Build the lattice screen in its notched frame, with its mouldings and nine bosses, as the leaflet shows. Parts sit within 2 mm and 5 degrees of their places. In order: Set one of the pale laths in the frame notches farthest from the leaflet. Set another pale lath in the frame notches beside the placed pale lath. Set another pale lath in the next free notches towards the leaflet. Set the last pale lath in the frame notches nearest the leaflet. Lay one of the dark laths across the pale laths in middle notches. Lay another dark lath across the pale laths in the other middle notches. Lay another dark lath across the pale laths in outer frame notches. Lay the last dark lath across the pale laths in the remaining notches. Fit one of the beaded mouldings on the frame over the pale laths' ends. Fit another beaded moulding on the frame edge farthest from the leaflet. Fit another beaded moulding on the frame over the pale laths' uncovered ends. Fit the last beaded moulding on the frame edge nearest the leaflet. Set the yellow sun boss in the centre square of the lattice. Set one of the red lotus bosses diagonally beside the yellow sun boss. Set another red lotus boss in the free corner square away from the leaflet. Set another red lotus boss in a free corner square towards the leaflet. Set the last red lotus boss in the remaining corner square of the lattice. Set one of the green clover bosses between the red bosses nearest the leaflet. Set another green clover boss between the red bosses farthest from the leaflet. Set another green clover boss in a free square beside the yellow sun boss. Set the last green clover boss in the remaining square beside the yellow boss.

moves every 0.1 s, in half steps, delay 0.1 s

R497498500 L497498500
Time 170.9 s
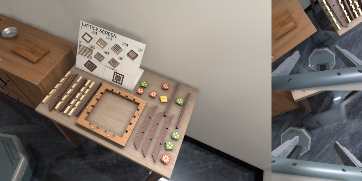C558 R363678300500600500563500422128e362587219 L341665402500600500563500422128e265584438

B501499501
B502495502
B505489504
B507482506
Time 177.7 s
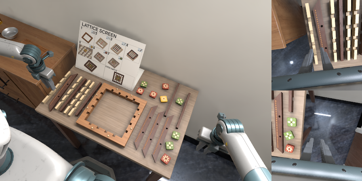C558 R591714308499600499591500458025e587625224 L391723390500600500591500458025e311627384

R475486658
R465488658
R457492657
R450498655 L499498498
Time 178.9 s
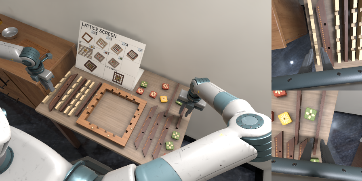C558 R579725357500600499591500458025e581610286 L389726390500600500591500458025e309630383

hold
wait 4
R499496496 L498496497
hold
hold
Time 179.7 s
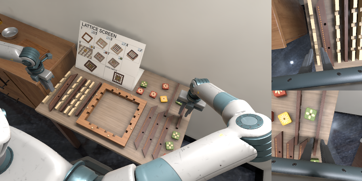C558 R579726357500600500591500458025e581610286 L389726390500600500591500458025e309630383

hold
hold
L499516498500502500500
L499532498
L499546498
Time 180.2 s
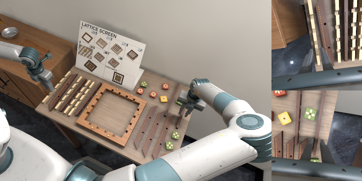C558 R579725357500600500591500458025e581610286 L389726390500600500591500458025e308630383

L499548498
L500542500
L500532497
L502520499
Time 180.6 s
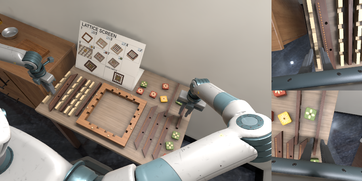C558 R579725357500600500591500458025e581610286 L388733390500600500590500457025e310633384

L500510497
hold
L499500498500500500475
L499498498
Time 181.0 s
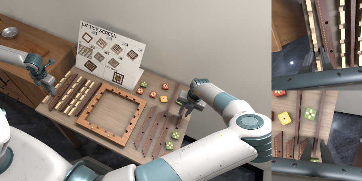C558 R579725357500600500591500458025e581610286 L389736390500600500590500457025e311635385

hold
hold
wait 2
L506474495500496500500
L517452489500492500500
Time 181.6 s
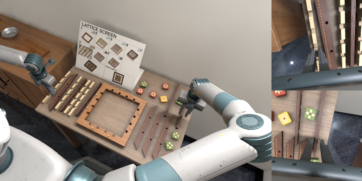C558 R579725357500600500591500458025e581610286 L388736390500600500590500457011e311635385

L549434472500476497500e534468522
L582430452500462497500
L611438437499448496500
L626448428498442497500e629472569
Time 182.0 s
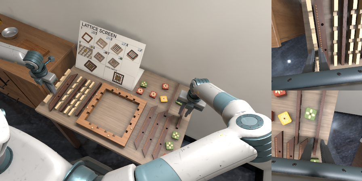C558 R578725357500600500591500458025e581610286 L394728387501600500594499467011e314631387

L632462426499438496500e642482570
L635468423499438496500e657486566
L635474423500436493500e664488555
L637478422500436493500
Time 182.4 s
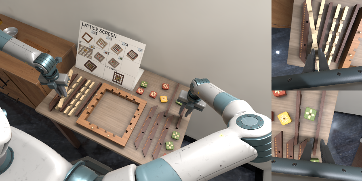C558 R579726357500600500591500458025e581610286 L414721377502600501600498498011e335627398

L635484423500434493500
L635488423501434494500
L637490425501434494500e682510514
L638494424502436493500e685510501
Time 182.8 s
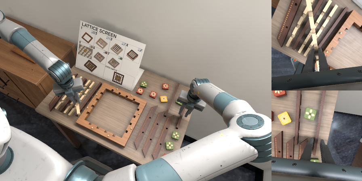C558 R579726357500600500591500458025e581610286 L436718365504600502595495532011e363627405

L637496425502436493500e684512487
L635502423504436495500e680518478
L634508425504434495500e677524464
L632516426504436495500e668528456
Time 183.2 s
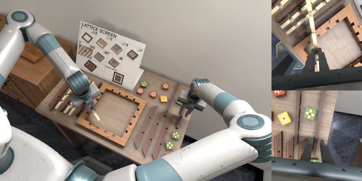C558 R579726357500600500591500458025e581610286 L458718354505600505578493563011e393628404

Re501506504 L625526429504440495500
L611536437504446495500
L580544453502460496500
L551542471500474497500
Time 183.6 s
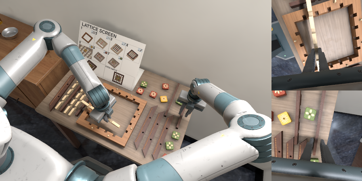C558 R579726357500600500591500458025e581610286 L478721343504600509553490584011e419633396

L522532486
hold
hold
L499500498502500499500
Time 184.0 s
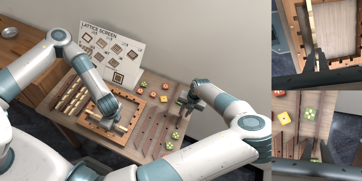C558 R579726357500600500591500458025e581610285 L485727339504599509543490590011e426639393

hold
L497498500
R497498500
L496500501
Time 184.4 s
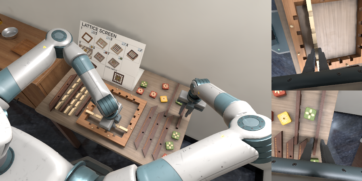C558 R579726357500600500591500458025e581610285 L485727339505599510543489590011e426639393

L497504500
L496506498
L499506498
L500504497
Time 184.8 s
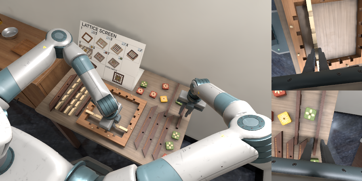C558 R579726357500600500591500458025e581611285 L485728339505599510543489590011e426639393

L502502496
L502502493
L497500492
L495500491
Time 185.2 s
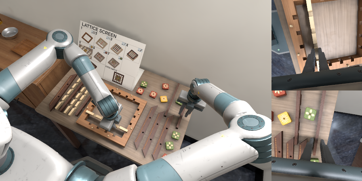C558 R579726357500600500591500458025e581611286 L485729339505599510542489590011e427640392

L494502489
hold
L495504494498500501500
L496508498492500503500
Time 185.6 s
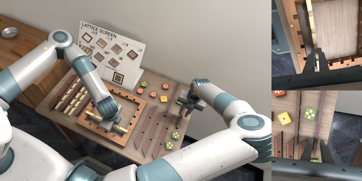C558 R579726357500600500591500458025e581611286 L485729338505599510542489590011e427640392

L497512502485500507500
L498518507483500508500
L499522506485500507500
L501520504491500505500
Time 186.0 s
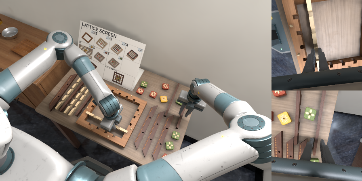C558 R579726357500600500591500458025e581611285 L485731338502600504543495590011e425642393

L500514503
L498506501498500501514
hold
hold
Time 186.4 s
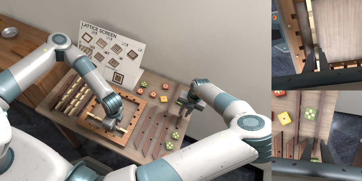C558 R579726357500600500591500458025e581611285 L485734339500600500543500590026e424645394

hold
L499498498
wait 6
L494498499
hold
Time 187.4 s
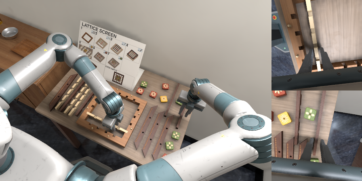C558 R579726357500600500591500458025e581611285 L485734339500600500543500590025e424645394

hold
hold
hold
L497476500
L491456502500504500500
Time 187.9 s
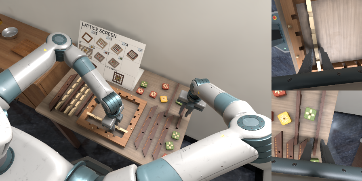C558 R579726357500600500591500458025e581611285 L485734339500600500543500590025e424645394

L465438517500524500500
Re499506506 L434436536500546500494e432442533
L406448552500566500500e403444542
L392460560500576500500
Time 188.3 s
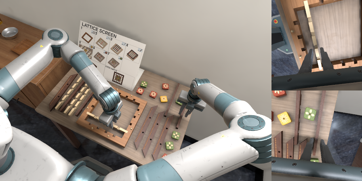C558 R579726357499600500591500458025e581611285 L481726341500600500551500586019e420640396

L385474564500580500500
L385482564500582500500
L383488565500582500500
L385490564500582500500
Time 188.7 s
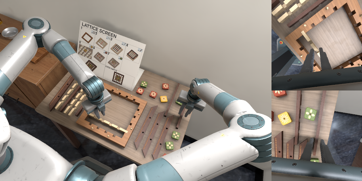C558 R579726357500600500591500458025e581610286 L464721350500600500582500558019e401633403

L382494563501582502500
L382498563501582502500e354484507
L383502565501584502500e355484498
L385508564501582502500e354488491
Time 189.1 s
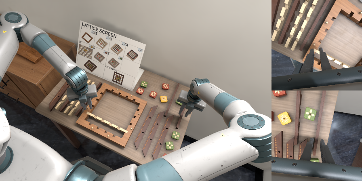C558 R579726357500600500591500458025e581610286 L446720361501600500599499517019e378630406

L391512559501578502500e361494486
L400518554501572502500
L422524543500556500500
L445526530498540501500
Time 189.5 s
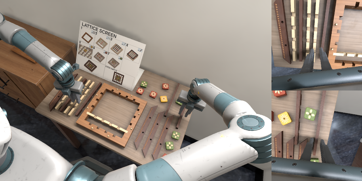C558 R579725357500600500591500458025e581611285 L429722370501600500597499474019e355629404

L469520516
L485512507501510502500
L496504501
hold
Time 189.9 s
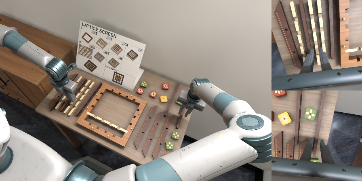C558 R579726357500600500591500458025e581611285 L422725374500600499591499458019e346631402

hold
hold
hold
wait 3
L500516497
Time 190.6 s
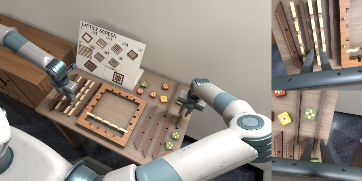C558 R579726357500600500591500458025e581611285 L422726374500600500591500458019e347631402

L500532497
L499546498
L497548500
L497542500
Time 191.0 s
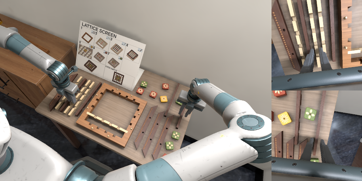C558 R579726357500600500591500458025e581611285 L423730374500600500591500458019e348634402

L499532498
L499520498
hold
hold
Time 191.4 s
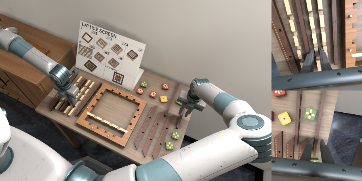C558 R579726357500600500591500458025e581611285 L422736374500600500591500458019e348638403

L499500498500500500481
hold
hold
hold
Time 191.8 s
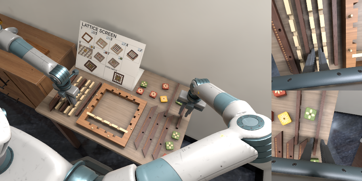C558 R579726357500600500591500458025e581611285 L422736374500600500591500458011e348638403

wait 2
Re498504507 L499476498e500478500
L505452496500496500500
L533428487500478500500
L563422474501456502500
L595432462501436504500e620464518
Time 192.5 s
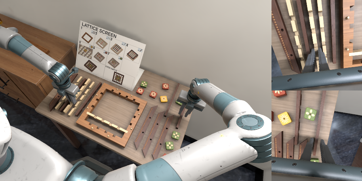C558 R579726357500600500591500458025e581611285 L423731374500600500592500460011e349634403

L614446455500424507500e647472518
L622462452500418507500e661482509
L625472449499416506500e655492502
L625480449501414504500e649500494
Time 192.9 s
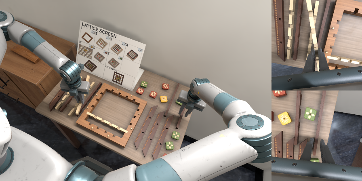C558 R579726357500600500591500458025e581611286 L440721368496600500600504496011e370629406

L627486448500414503500e643504486
L627492448498414504500e638508479
L627498448497414502500
L627504448497414502500
